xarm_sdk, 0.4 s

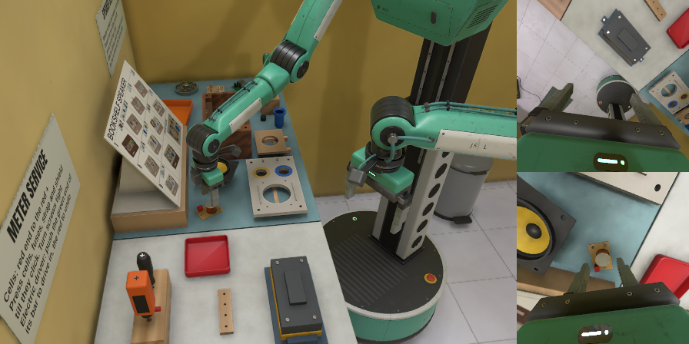R 656 -192 62, 0 0 -100, 6 100 0, 52. L 549 291 333, 0 0 -100, 0 -100 0, 110. Base. Camera 1097 652 963, -45 -61 -65, -80 60 -1
right.set_servo_cartesian([655.7, -191.7, 62.4, -179.9, 0.1, 176.7])
right.set_gripper_position(402)
left.set_servo_cartesian([549.5, 291.5, 333.3, 179.9, 0.1, 0.0])
left.set_gripper_position(850)
base.move(0.0, 0.0, 0.0)

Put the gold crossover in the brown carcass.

right.set_servo_cartesian([655.7, -192.4, 50.3, -179.9, -0.1, 176.7])
left.set_servo_cartesian([550.0, 291.4, 333.0, 179.9, 0.1, 0.0])
